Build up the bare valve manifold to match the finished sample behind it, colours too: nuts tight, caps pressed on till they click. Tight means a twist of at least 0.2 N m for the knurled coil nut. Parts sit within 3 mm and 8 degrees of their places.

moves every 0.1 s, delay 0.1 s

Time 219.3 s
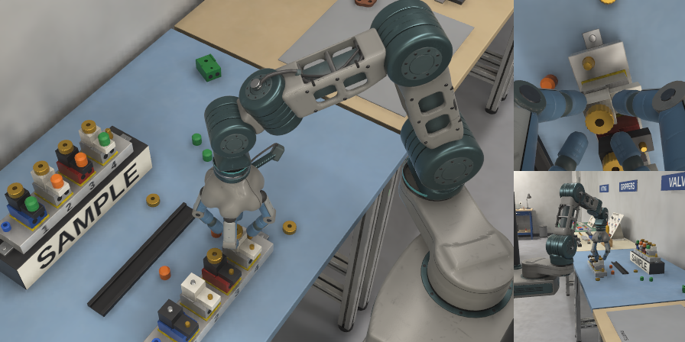C550 R492763432500600500501500400039t500471657i530500658m500529657r471500658e557669446

R500500500500440500500e501503501
R500500500500440500500t500511500i487500500m500489500r512500500
R501500500500439500500
R500500500500453500500t500511500m500489500r512500500
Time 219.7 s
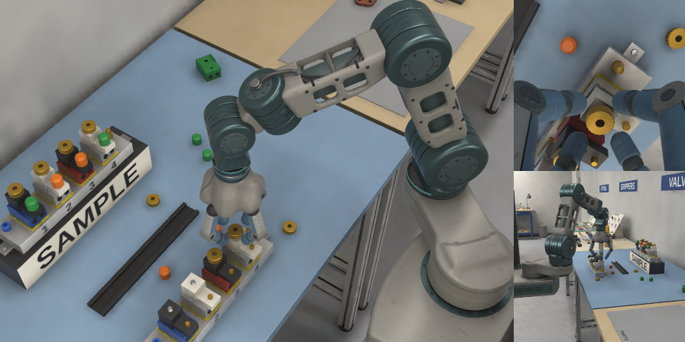C550 R492763432500600500579500438036t500473657i528500658m500528657r472500658e557670446

R500500500500477500500t500502498i495500497m500496498r505500497
Rt500505496i490500494m500491495r509500494
Rt500507495i487500492m500488493r513500492
Rt500506498i490500495m500492496r510500495
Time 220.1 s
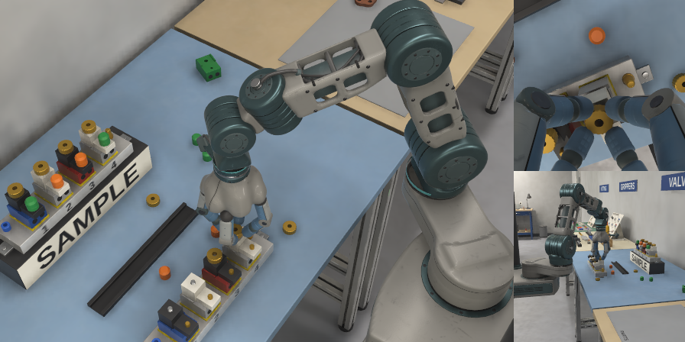C550 R492763432500600500597500477023t500479657i521500658m500521657r479500658e557670446

R500500500500514501500t500505498r509500496
R500500500500537501500
R500501500500554500500i490500495m500491495r510500495
R500501500500560500500t500506497i489500495m500490495r511500495
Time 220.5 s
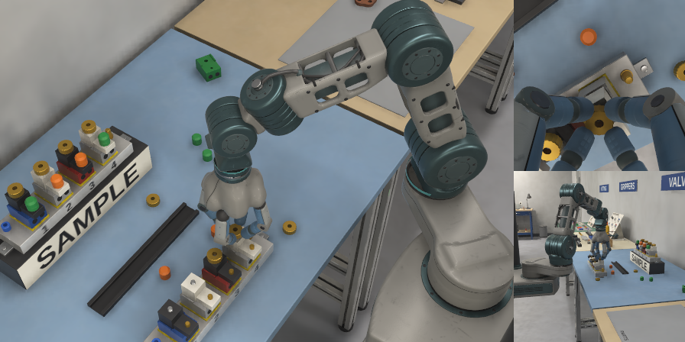C550 R492763432500600500589500454022t500480657i520500657m500520657r480500657e557670446

R500500500500561500500t500507496i487500493m500488494r513500493
R500500500500560500500t500508496i486500493
R500500500500560500500e500502500
R500500500500561500500t500507497
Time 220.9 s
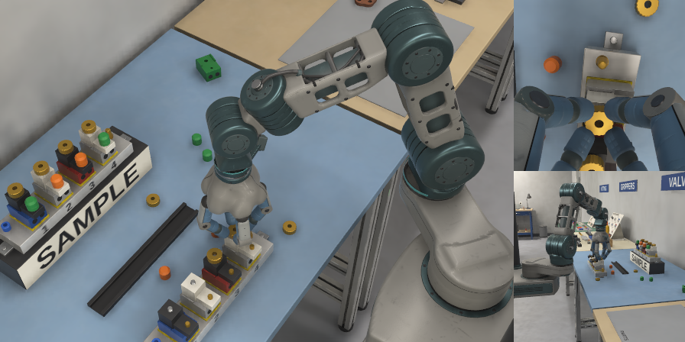C550 R492764432500600500520500402021t500480656i520500657m500520656r480500657e557669446

R500500500500561500500m500488494
R500500500500560500500
R500500500499560500500
R500500500499560500500
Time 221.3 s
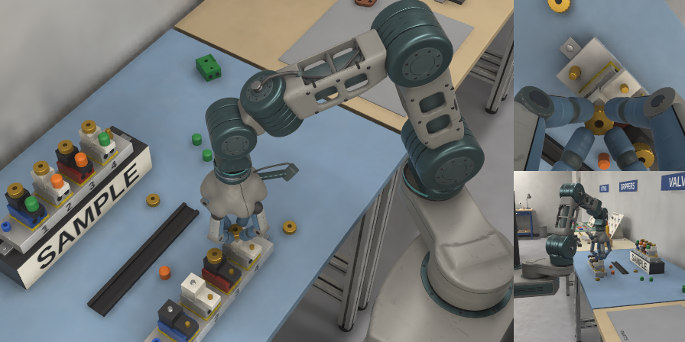C550 R492764432500600501427500431021t500480656i520500657m500520656r480500656e557669446

R500500500500560500500
R500500500500561500500e501503501
R500500500500561500500
R500500500500560500500
